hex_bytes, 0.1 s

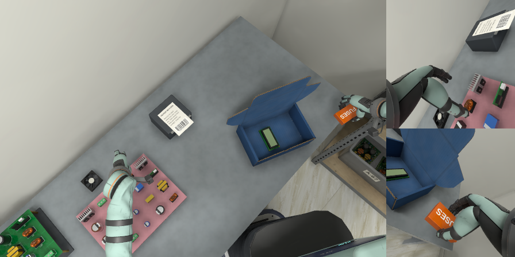R 523 942 394, 1 100 0, -52 0 85, 40, tips 12 9 105, 17 61 105, 3 62 105. L -227 984 212, 1 100 0, 40 0 -92, 73, tips 13 4 104, 18 -82 106, 4 -82 105. Base. Camera 1096, 0 94 33, 100 0 0

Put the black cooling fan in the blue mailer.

800800800800800800AF28008008008008008008008008006B77888027F980170517C800800800800800800800800800800800800
